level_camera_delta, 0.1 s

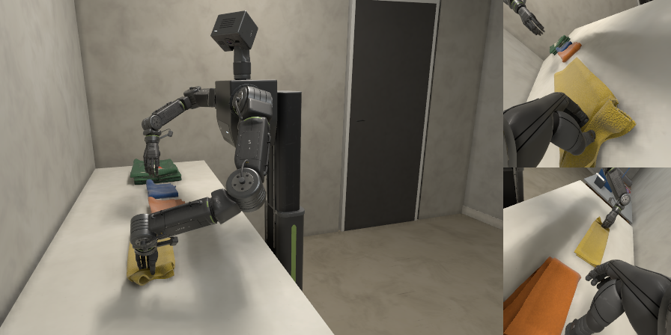R -425 370 1496, -2 97 24, 11 24 -96, 70, tips 12 -2 104, 18 81 105, 3 80 105, -11 81 102, -23 81 89. L -308 555 952, 0 100 -1, 29 -1 -96, 6, tips 12 -33 101, 13 -52 104, 3 -51 104, -11 -51 103, -23 -51 92. Base. Camera 1372, 0 24 97, 100 2 0

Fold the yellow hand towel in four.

R500500500500500500501t500500500i500500500m500500500l500500500 L499503504500500500494t506470482i503521491m500510496r501505499l500503500 B500500500
